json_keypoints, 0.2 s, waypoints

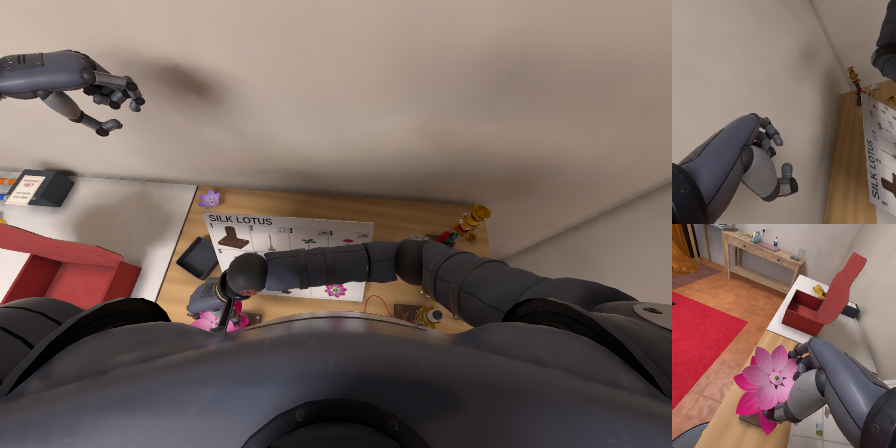R 141 271 199, -33 7 -94, 12 99 3, 46, tips 17 4 124, 15 86 125, 6 43 71, -10 40 63, -21 39 57. L 442 347 495, 15 -31 -94, -48 81 -35, 17, tips 17 -25 107, 17 -69 108, 6 -44 75, -10 -40 66, -21 -39 59. Base. Head 0 66. Camera 108 0 806, 41 0 -91, 0 -100 0
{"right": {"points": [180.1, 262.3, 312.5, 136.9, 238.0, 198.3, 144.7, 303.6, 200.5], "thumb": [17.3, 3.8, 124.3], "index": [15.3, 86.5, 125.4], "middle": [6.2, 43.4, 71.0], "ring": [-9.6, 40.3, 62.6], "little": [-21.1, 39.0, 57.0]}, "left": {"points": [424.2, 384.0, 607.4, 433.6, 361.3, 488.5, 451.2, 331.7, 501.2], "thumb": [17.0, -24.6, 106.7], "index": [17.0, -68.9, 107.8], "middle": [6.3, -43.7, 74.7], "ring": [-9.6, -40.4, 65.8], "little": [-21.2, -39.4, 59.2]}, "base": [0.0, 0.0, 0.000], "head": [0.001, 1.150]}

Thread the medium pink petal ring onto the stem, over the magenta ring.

{"right": {"points": [183.1, 262.5, 317.8, 139.7, 245.7, 204.3, 146.0, 296.3, 205.9], "thumb": [16.4, 7.2, 124.6], "index": [15.0, 83.9, 125.4], "middle": [6.1, 43.4, 72.6], "ring": [-9.6, 40.2, 63.1], "little": [-20.5, 39.1, 57.9]}, "left": {"points": [426.5, 385.0, 606.9, 435.5, 362.7, 487.9, 453.5, 332.4, 500.8], "thumb": [16.9, -24.7, 106.7], "index": [16.6, -69.4, 107.7], "middle": [6.3, -43.7, 74.8], "ring": [-9.6, -40.3, 65.1], "little": [-21.0, -39.4, 59.2]}, "base": [0.3, 0.0, -0.001], "head": [0.019, 1.148]}
